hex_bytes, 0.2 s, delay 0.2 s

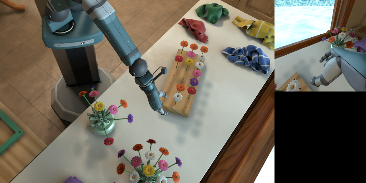R 155 988 503, 58 79 20, -1 26 -97, 40, tips 15 9 124, 15 84 125, 6 44 74. Base. Camera 1177, 2 87 50, 100 -3 0

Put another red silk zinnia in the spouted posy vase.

9816B899681387F66F94A800800800800800800800800800800800800
